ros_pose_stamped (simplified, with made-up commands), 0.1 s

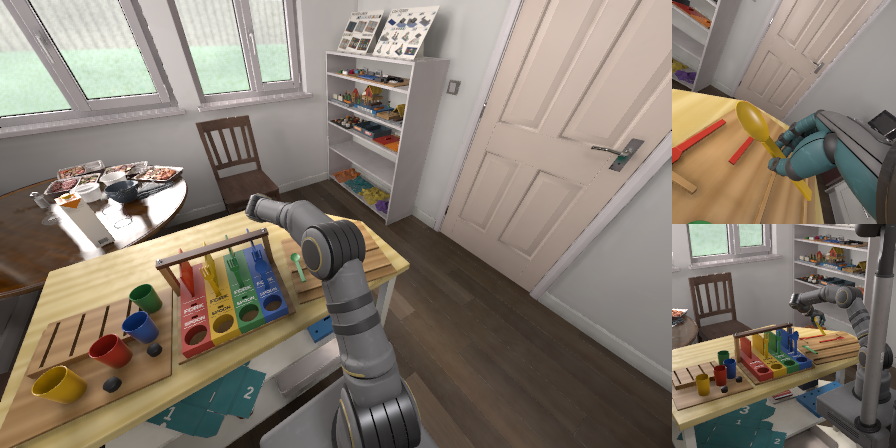R 563 -150 135, 14 -23 -96, -24 -95 19, 10, tips 12 30 104, 19 53 106, 4 53 106. Base. Head -33 39. Camera 11 111 660, 65 -43 -63, -55 -83 0
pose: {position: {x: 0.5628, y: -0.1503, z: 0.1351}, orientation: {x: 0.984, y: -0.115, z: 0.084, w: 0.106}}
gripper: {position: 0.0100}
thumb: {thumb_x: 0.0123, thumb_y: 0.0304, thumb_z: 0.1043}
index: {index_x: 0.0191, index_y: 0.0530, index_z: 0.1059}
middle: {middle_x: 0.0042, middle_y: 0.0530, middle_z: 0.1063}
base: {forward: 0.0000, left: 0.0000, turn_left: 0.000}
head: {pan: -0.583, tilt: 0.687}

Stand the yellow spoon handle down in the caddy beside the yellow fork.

pose: {position: {x: 0.5897, y: -0.0990, z: 0.1696}, orientation: {x: 0.969, y: -0.110, z: 0.168, w: 0.142}}
gripper: {position: 0.0000}
thumb: {thumb_x: 0.0124, thumb_y: 0.0371, thumb_z: 0.1026}
index: {index_x: 0.0186, index_y: 0.0481, index_z: 0.1053}
middle: {middle_x: 0.0040, middle_y: 0.0476, middle_z: 0.1048}
base: {forward: 0.0000, left: -0.0001, turn_left: 0.000}
